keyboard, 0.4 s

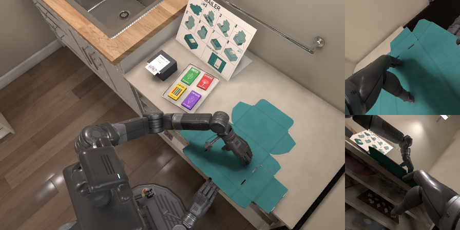R 44 1218 238, 45 65 62, 38 -76 52, 96, tips 15 -13 123, 21 101 126, 4 103 126, -12 107 122, -28 103 103. L 181 1180 378, 2 100 -1, -76 3 65, 96, tips 15 14 122, 21 -106 124, 4 -105 126, -13 -107 122, -28 -104 102. Base. Camera 1979, -8 89 45, 100 9 0

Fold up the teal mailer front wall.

R> d22 r35 w19 k10 j7 x1 middle -1 2 -1 L> thumb 1 -1 0
